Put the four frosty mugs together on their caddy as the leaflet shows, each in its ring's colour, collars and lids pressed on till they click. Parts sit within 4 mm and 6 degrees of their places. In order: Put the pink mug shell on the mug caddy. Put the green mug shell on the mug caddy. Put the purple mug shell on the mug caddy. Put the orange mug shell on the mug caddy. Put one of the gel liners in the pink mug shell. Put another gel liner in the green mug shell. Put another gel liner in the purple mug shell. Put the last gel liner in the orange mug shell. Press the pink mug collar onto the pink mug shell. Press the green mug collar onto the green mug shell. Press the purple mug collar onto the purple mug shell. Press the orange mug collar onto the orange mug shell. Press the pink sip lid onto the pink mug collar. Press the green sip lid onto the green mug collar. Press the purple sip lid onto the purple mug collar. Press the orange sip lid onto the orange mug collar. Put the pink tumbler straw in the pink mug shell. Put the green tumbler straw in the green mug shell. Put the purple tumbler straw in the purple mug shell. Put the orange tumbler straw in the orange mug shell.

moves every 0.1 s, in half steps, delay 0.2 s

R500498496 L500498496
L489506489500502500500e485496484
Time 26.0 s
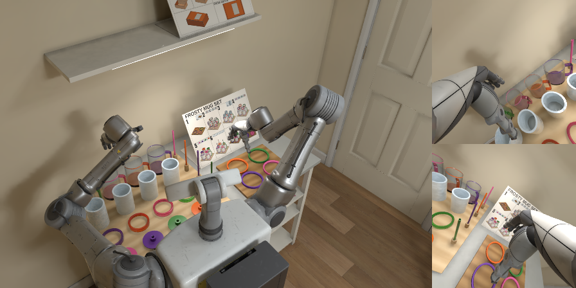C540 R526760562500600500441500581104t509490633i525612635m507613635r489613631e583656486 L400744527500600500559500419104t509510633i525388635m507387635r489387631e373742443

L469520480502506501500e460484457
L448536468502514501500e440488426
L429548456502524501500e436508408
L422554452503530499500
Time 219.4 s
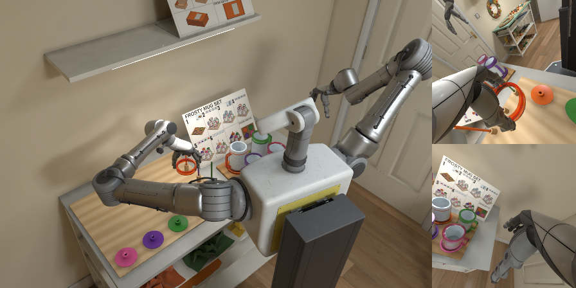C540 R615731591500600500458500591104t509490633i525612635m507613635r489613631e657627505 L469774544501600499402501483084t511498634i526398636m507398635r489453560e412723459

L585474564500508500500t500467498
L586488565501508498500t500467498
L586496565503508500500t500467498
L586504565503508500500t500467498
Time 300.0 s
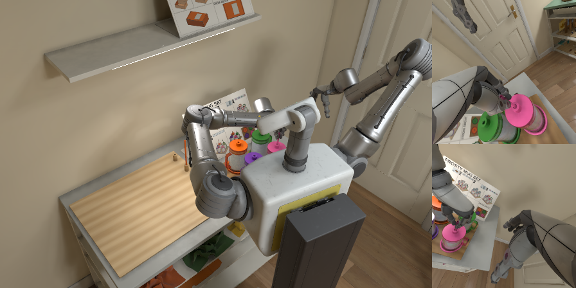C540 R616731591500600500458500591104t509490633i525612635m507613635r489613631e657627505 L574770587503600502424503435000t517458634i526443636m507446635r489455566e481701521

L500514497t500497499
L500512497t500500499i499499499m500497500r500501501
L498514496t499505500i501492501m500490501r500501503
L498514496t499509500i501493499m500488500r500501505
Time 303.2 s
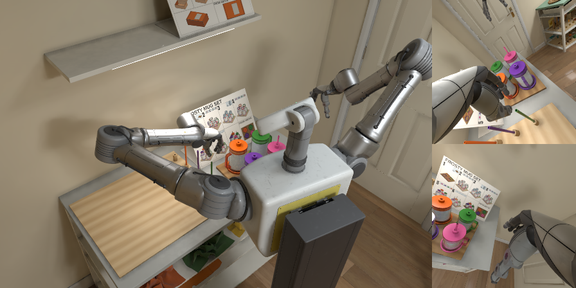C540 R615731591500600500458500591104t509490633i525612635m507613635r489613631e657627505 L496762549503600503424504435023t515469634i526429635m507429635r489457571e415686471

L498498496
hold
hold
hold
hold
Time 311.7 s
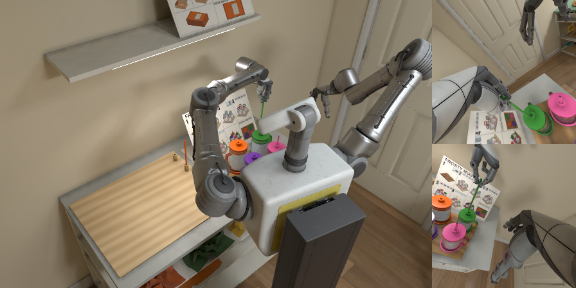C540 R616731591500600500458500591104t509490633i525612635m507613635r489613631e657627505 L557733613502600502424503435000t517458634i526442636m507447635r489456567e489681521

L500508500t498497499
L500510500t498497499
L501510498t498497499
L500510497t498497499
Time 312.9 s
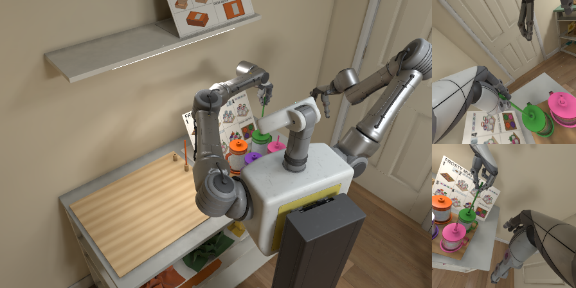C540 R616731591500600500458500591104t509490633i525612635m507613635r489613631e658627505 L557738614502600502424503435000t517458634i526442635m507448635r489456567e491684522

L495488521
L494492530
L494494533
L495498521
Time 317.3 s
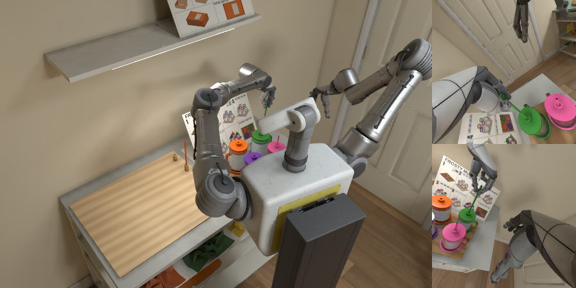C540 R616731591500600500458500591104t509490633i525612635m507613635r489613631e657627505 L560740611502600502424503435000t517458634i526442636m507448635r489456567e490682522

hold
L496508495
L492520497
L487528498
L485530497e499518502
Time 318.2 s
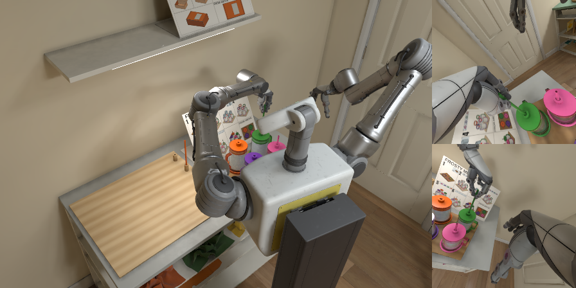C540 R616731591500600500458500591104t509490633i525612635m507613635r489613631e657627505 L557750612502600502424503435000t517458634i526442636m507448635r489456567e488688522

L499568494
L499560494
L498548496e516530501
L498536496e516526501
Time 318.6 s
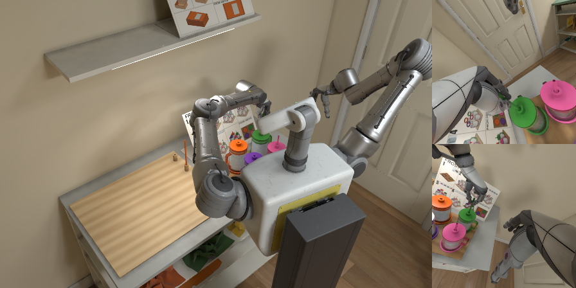C540 R616731591500600500458500591104t509490633i525612635m507613635r489613631e657627505 L557762612502600502424503435000t517458634i526442636m507448635r489456567e489695522

L501526496e511524498
L501520496e513520499
L498516496
L498512496
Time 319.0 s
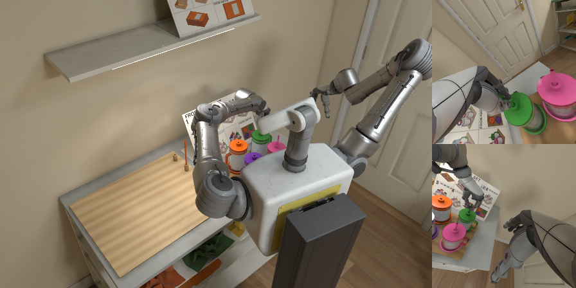C540 R616731591500600500458500591104t509490633i525612635m507613635r489613631e657627505 L557772612503600502424503435000t517458634i526442636m507448635r489456567e491701523

L499512494t500501500i500499500m500496501r500500501
L499510494t499506500i500494500m500489501r500501503
L499510494t498509501i500491500m500485501r500501505
L498510496t499508500i501490500m500487500
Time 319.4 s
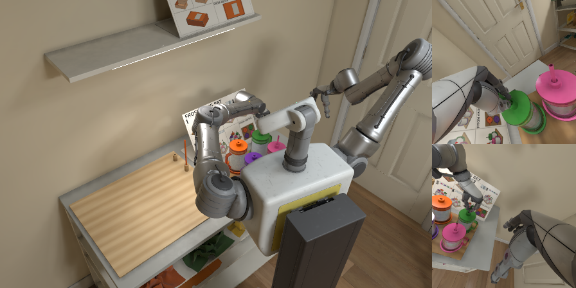C540 R616731591500600500458500591104t509490633i525612635m507613635r489613631e657627505 L557775612503600502424503435000t517458634i526442636m507447635r489456567e491702523

L500506497t499505500i500494500m500492500
L499498494i500498500m500497500
L499476494
L496450495t500502500i500499500m500499500
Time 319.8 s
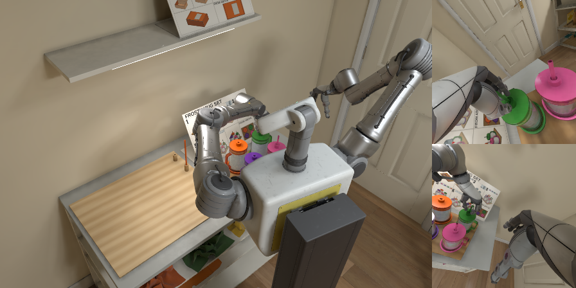C540 R616731591500600500458500591104t509490633i525612635m507613635r489613631e657627505 L557777612503600502424503435018t516466634i526431636m507432635r489457571e492704523

L496426492t500502500i500498500m500498500
L490414490e484448499
L475428483500502500500e471454497
L458450473500506500500e449466489
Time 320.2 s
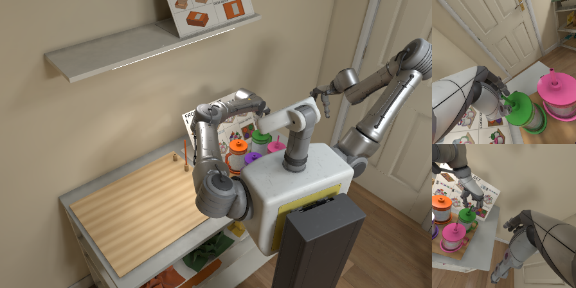C540 R616731591500600500458500591104t509490633i525612635m507613635r489613631e657627505 L557769612502600502424503435021t516468634i526430635m507430635r489457572e489698522

L435474460498508499500e425478482
L415490450498510499500e408488475
L404500445498512499500e401500467
L403504444498512499500e406508466
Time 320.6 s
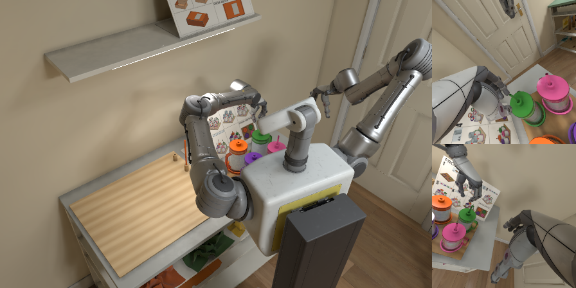C540 R616731591500600500458500591104t509490633i525612635m507613635r489613631e657627505 L549758607502600503422503438023t515469634i526429635m507429635r489457572e477689520

L404506442500514500500e410512461
L404508442499514502500e415514458
L404508442497514500500e420516454
L405506443497514500500e427518454
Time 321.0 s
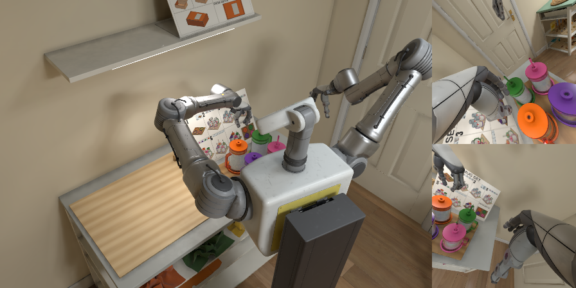C540 R616731591500600500458500591104t509490633i525612635m507613635r489613631e657627505 L529758596503600503417504445023t515469634i526429635m507429635r489457572e456688512

L405508443498516499500e431522452
L403508444498516499500
L403508444497514500500
L403506444497512500500
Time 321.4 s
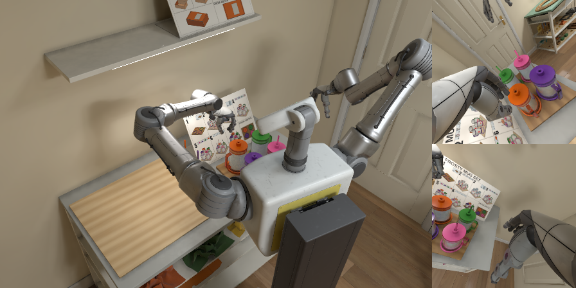C540 R616731591500600500458500591104t509490633i525612635m507613635r489613631e657627505 L507760583503600503411504455023t515469634i526429635m507429635r489457572e435691498

L409506446497512500500e452512447
L415506450497510500500e460508452
L436506462e472508466
L457504475498504499500
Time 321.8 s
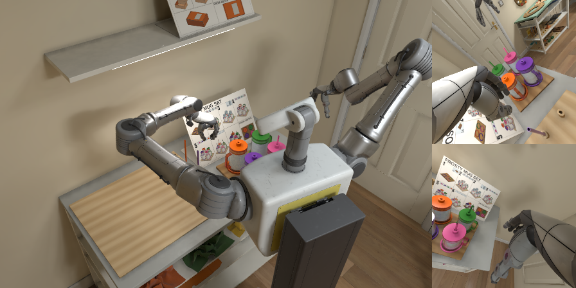C540 R616731591500600500458500591104t509490633i525612635m507613635r489613631e657627505 L489761573503600502407504462023t515469634i526429635m507429635r489457572e426693488

L475504483
L487500491
hold
L498498496
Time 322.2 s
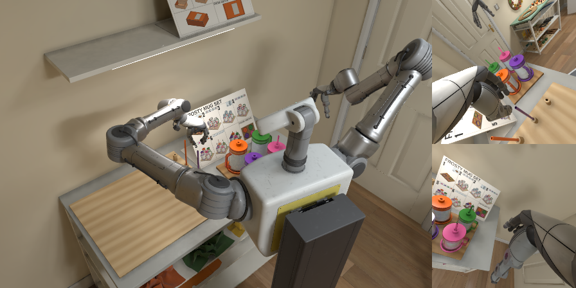C540 R616731591500600500458500591104t509490633i525612635m507613635r489613631e657627505 L479762568504600501406504465023t515469634i526429635m507429635r489457572e421694482

hold
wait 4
L500520497
L502544497
L501556496
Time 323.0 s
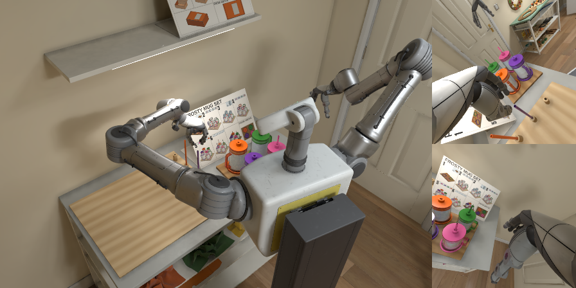C540 R616731591500600500458500591104t509490633i525612635m507613635r489613631e657627505 L478762567504600501406504465023t515469634i526429635m507429635r489457572e421695482

L500554497502500501500
L500544497e508522510
L500532497
L501524496
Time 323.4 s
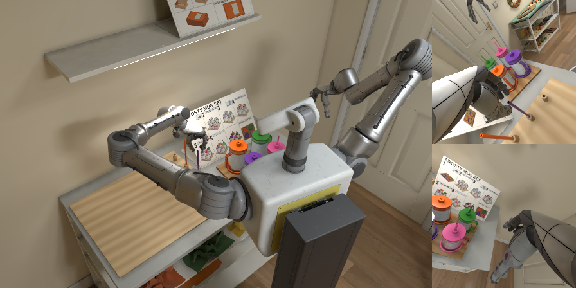C540 R616731591500600500458500591104t509490633i525612635m507613635r489613631e657627505 L479774567503600501406503466023t515469634i526429635m507429635r489457572e421701483

L501522496
L500514497
hold
L500498497
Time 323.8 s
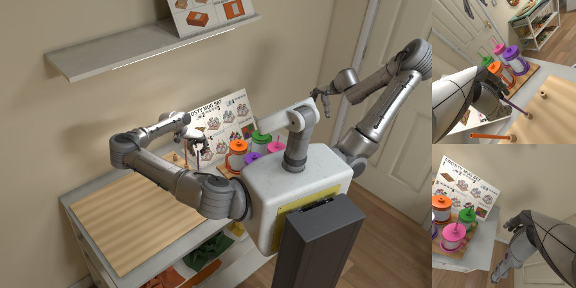C540 R616731591500600500458500591104t509490633i525612635m507613635r489613631e657627505 L479779567503600501406503466023t515469634i526429635m507429635r489457572e422704483

Lt500499500i500502500m500502500
Lt501496500i500505500m500505500
Li500505500
Lt501496500i500506500m500505500
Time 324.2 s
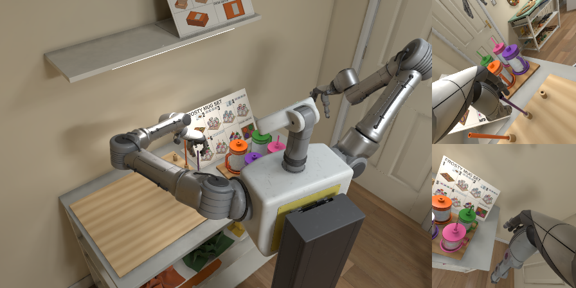C540 R616731591500600500458500591104t509490633i525612635m507613635r489613631e657627505 L479780567503600501406503466020t516468634i526431636m507431635r489457572e422704483

Lt501497500i500506500m500505500
Lt500497500i500506500m500505500
Lt500497501i500506500m500505500
Lt500497501i500506500m500505500
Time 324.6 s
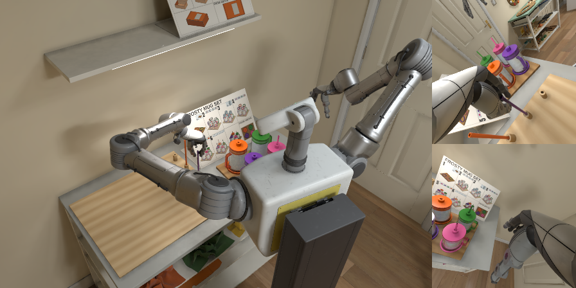C540 R616731591500600500458500591104t509490633i525612635m507613635r489613631e657627505 L479780567503600501406503465010t516464634i526438636m507437635r489457572e422704483

Lt501496500i499505500m500505500
Lt501494500m500505500
Lt501494500
Lt500496499i500503499m500501499r500500499
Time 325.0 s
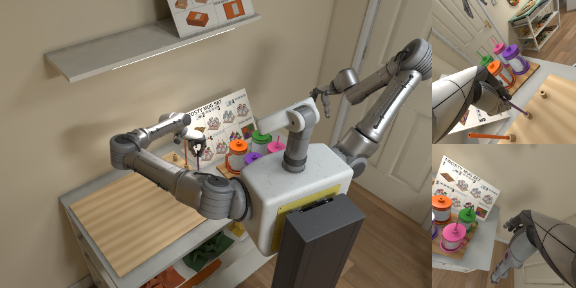C540 R616731591500600500458500591104t509490633i525612635m507613635r489613631e657627505 L479780567503600501406503465001t517460635i526444636m507443636r489457572e422704483

Lt500496498r500500497
hold
Li499503499r500500497
L500494497t500497499r500499498
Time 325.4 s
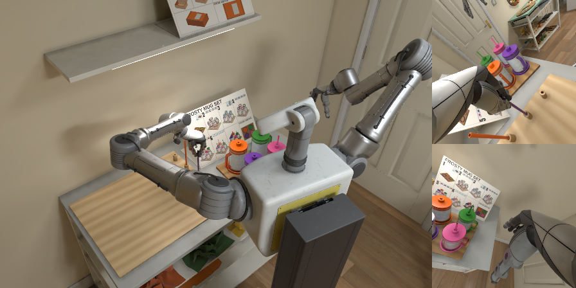C540 R616731591500600500458500591104t509490633i525612635m507613635r489613631e657627505 L479780567503600501406503465000t517458634i526445636m507443635r489457569e422704483

L500478497
L500458497
L501446496
L502444497e502466501
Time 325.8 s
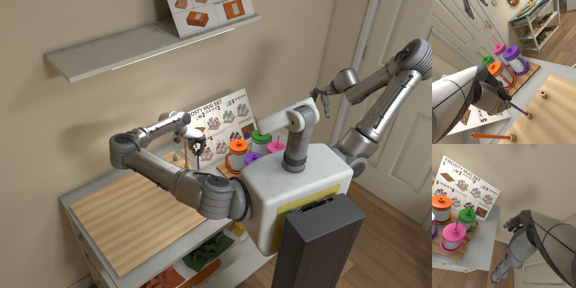C540 R616731591500600500458500591104t509490633i525612635m507613635r489613631e657627505 L479777567503600501406503465000t517458634i526445636m507443635r489456567e422703483

L507440500
L516436501
L538434505
L559436510
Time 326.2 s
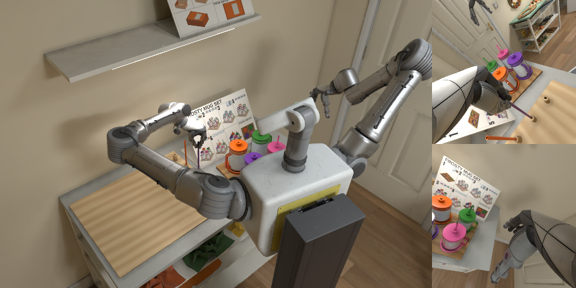C540 R616731591500600500458500591104t509490633i525612635m507613635r489613631e657627505 L481763568503600502406503466000t517458634i526445636m507443635r489456567e421694482

L578438513e532466537
L586442516e539464542
L589446516e544468545
L589448516e548470546
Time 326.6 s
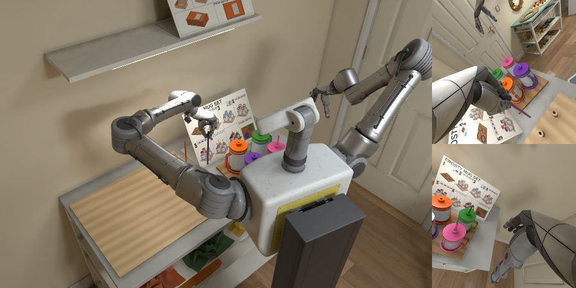C540 R616731591500600500458500591104t509490633i525612635m507613635r489613631e657627505 L496750571503600501406503465000t517458634i526446636m507443635r489456567e427686489

L587448515e549468542
L587448515e553468542
L590452514
L595460515
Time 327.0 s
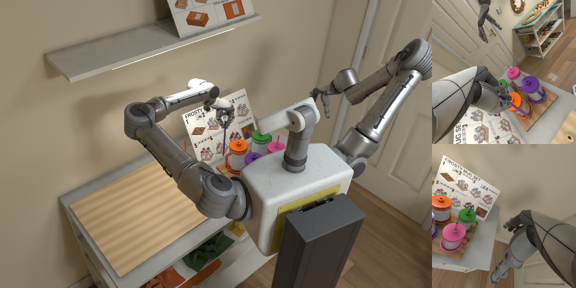C540 R616731591500600500458500591104t509490633i525612635m507613635r489613631e657627505 L515740575503600501406503466000t517458634i526446636m507443635r489456567e437679498

L593472517
L586482516e565490540
L566490510e551494531
L544494504e535496520
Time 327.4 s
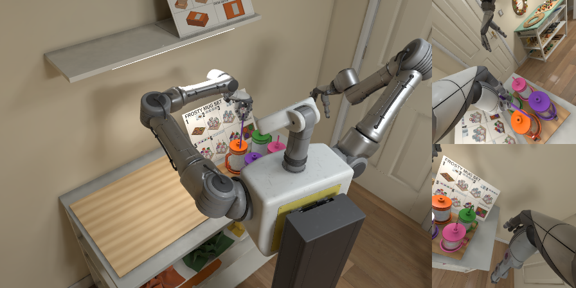C540 R616731591500600500458500591104t509490633i525612635m507613635r489613631e657627505 L532734578503600501406503466000t517458634i526446636m507443635r489456567e447676505

L522496500
L508496499
hold
hold
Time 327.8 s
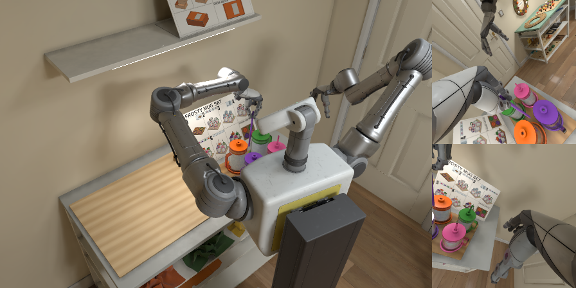C540 R616731591500600500458500591104t509490633i525612635m507613635r489613631e657627505 L541733580503600501406503465000t517458634i526446636m507443635r489456567e455674509

hold
hold
hold
hold
L503498485
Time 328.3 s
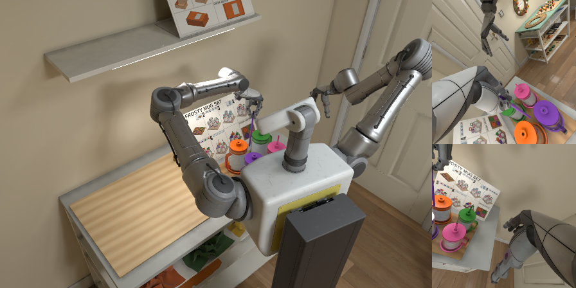C540 R616731591500600500458500591104t509490633i525612635m507613635r489613631e657627505 L541733580503600501406503465000t517458634i526446636m507443635r489456567e456674509

L508500471
L510500461
L512498455
L513498453e492482490
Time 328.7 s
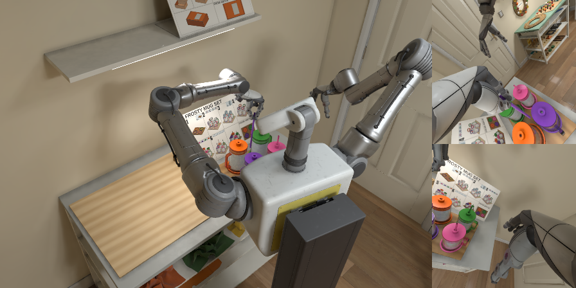C540 R616731591500600500458500591104t509490633i525612635m507613635r489613631e657627505 L542733577503600501406503465000t517458634i526446636m507443635r489456567e455673508

L512498455e494482491
L509498462e496486492
L507500473
L506504485
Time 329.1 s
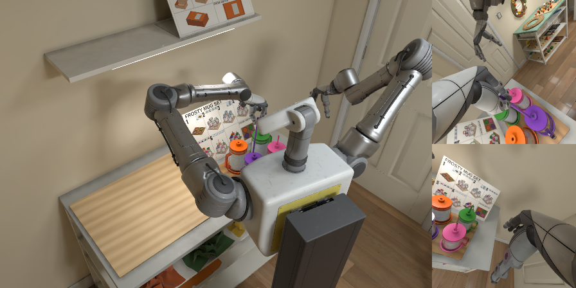C540 R616731591500600500458500591104t509490633i525612635m507613635r489613631e657627505 L545733568503600502406503465000t517458634i526446636m507443635r489456567e452669506

L502506494
L501508498
L500510500
L500510500
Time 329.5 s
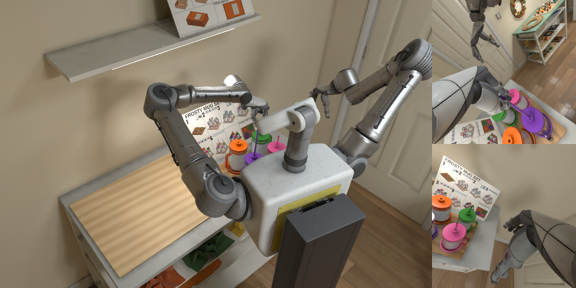C540 R616731591500600500458500591104t509490633i525612635m507613635r489613631e657627505 L546735566503600501406503465000t517458634i526446636m507443635r489456567e452668505

L501510498
L501512498
L501512498
L500506497
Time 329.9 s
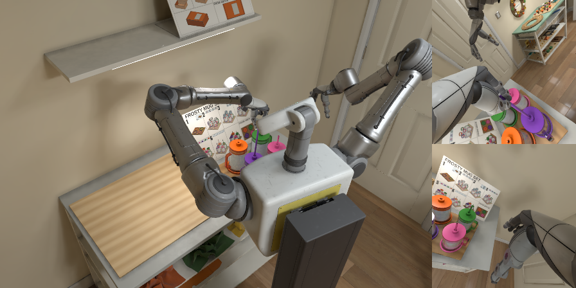C540 R616731591500600500458500591104t509490633i525612635m507613635r489613631e657627505 L547737567503600501406503466000t517458634i526446636m507443635r489456567e453670506

hold
hold
L498510496
L496522495
L493530495
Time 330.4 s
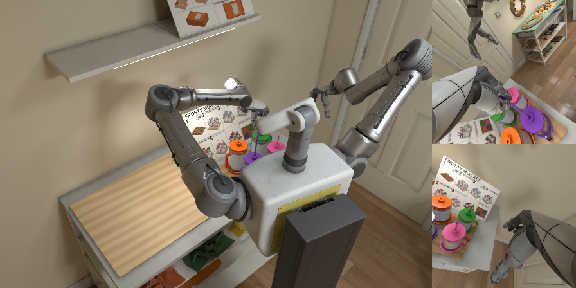C540 R616731591500600500458500591104t509490633i525612635m507613635r489613631e657627505 L547738567503600501406503465000t517458634i526446636m507443635r489456567e453670506

L492534494e498516503
L493542493e501516506
L496548492
L498560496
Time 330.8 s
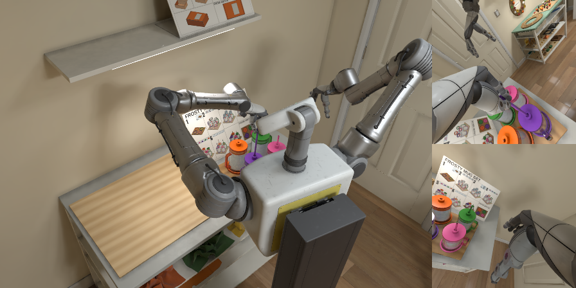C540 R616731591500600500458500591104t509490633i525612635m507613635r489613631e657627505 L546745566503600501406503465000t517458634i526446636m507443635r489456567e452673507

L500570497
L500568497
L498562496e508534510
L499550494
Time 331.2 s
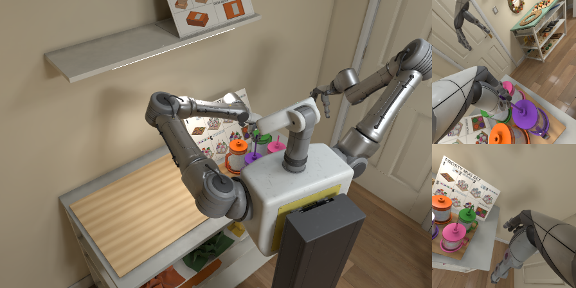C540 R616731591500600500458500591104t509490633i525612635m507613635r489613631e657627505 L545759566503600501406503466000t517458634i526446636m507443635r489456567e453682509

L499538494
L498528496
L500522497
L500518497
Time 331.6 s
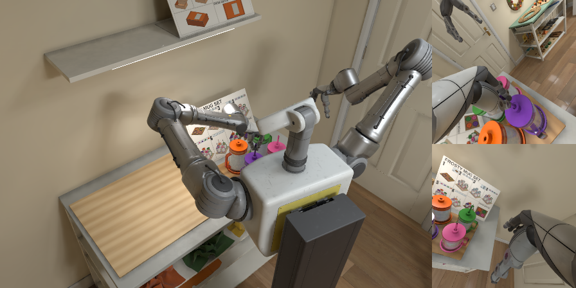C540 R616731591500600500458500591104t509490633i525612635m507613635r489613631e657627505 L545769566503600501406503466000t517458634i526446636m507443635r489456567e454686511

L500514497t500497499m500502499r500500499
L500512497t500500499i500498500m500499499r500500501
L498512496t499505500i501491501m500493500r500501503
L498514496t498509500i501487501m500489501r500501504
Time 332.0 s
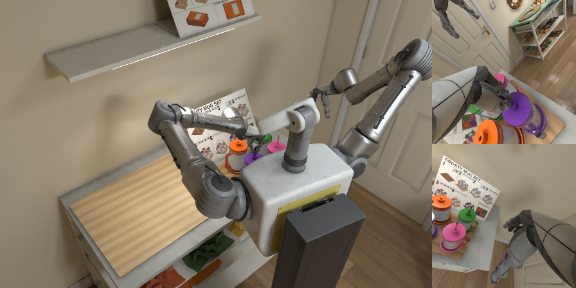C540 R616731591500600500458500591104t509490633i525612635m507613635r489613631e657627505 L545773566503600501406504465000t517458634i526446635m507443635r489456567e454689511

L498512496i501488500m500489501r500501503
L500506497i499492499r500500502
L500496497i499497499m500498500
L501474496t500501500
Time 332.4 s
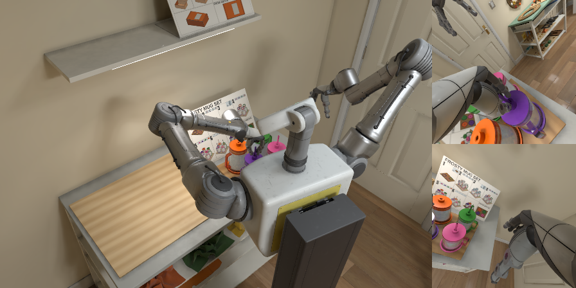C540 R616731591500600500458500591104t509490633i525612635m507613635r489613631e657627505 L545776566503600501406503466015t516465634i527435636m507433635r489457570e454691511

L498448496t500502500i500499500m500499500
L492426497t500503500i500498500m500498500e496452492
L484418501
L462434505
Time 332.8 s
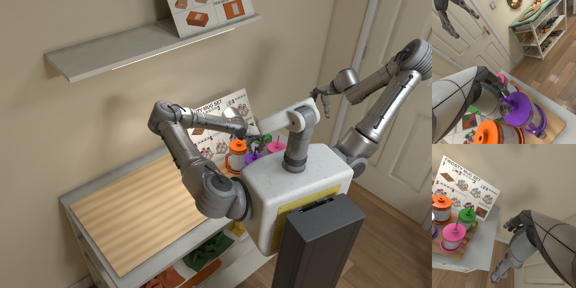C540 R616731591500600500458500591104t509490633i525612635m507613635r489613631e657627505 L545771566503600501406503465019t516467634i526432635m507431635r489456571e453688511

L440460509
L414482518
L396498523
L388504524e453532470
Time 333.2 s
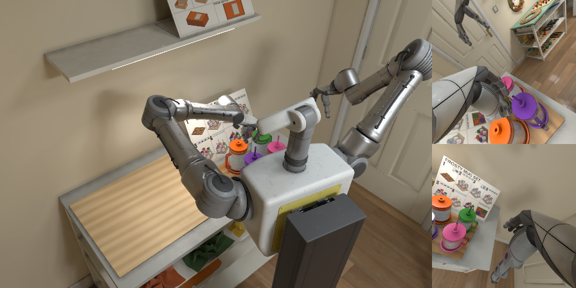C540 R616731591500600500458500591104t509490633i525612635m507613635r489613631e657627505 L538758568503600502406504465024t515469634i526430635m507429635r489456571e448681506

L388506524e459530471
L391506524e467530477
L391506524
L391506524
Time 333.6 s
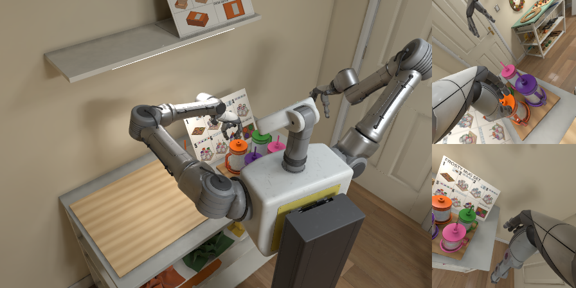C540 R615731591500600500458500591104t509490633i525612635m507613635r489613631e657627505 L515758573504600502406504466024t515470634i526430635m507429635r489456571e437687499

L390506525
L388506524e490524493
L389506522
L395506521
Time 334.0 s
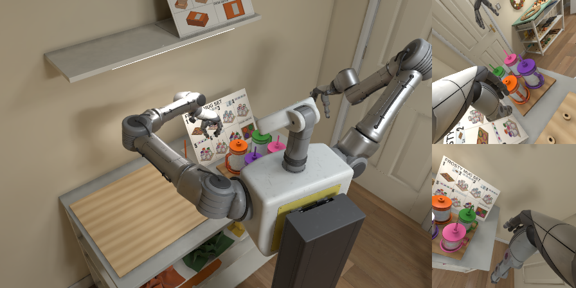C540 R616731591500600500458500591104t509490633i525612635m507613635r489613631e657627505 L489760580504600501406504466024t515470634i526430635m507429635r489456571e430694493

L402506522
L425504516
L452502510
L473500503
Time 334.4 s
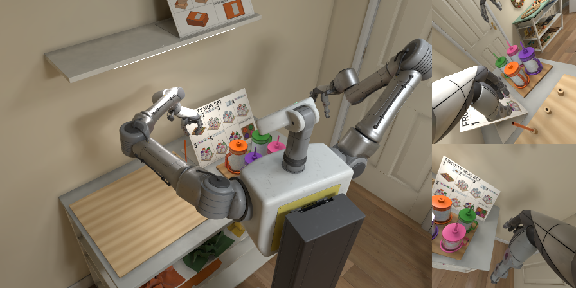C540 R616731591500600500458500591104t509490633i525612635m507613635r489613631e657627505 L467762585504600501406504466024t515470634i526430635m507429635r489456571e430699493

L487498501
L494498498
hold
hold
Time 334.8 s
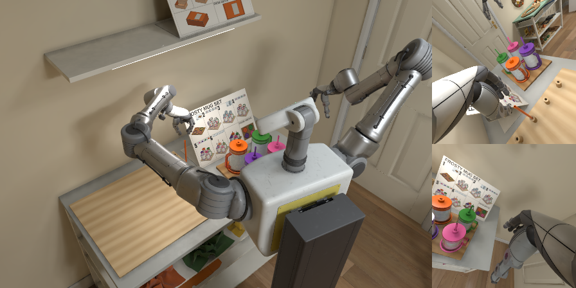C540 R616731591500600500458500591104t509490633i525612635m507613635r489613631e657627505 L462762586504600501406504466024t515470634i526430635m507429635r489456571e431700494

hold
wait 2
L501520496e509506509
Re497500508 L502542497
L502554497
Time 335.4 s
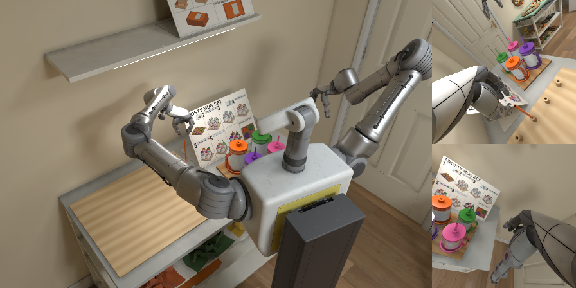C540 R616731591500600500458500591104t509490633i525612635m507613635r489613631e658627505 L462764586503600501406503466024t515470634i526430635m507429635r489456571e431700494

L500556497
L500544497
L501532496
L501522496
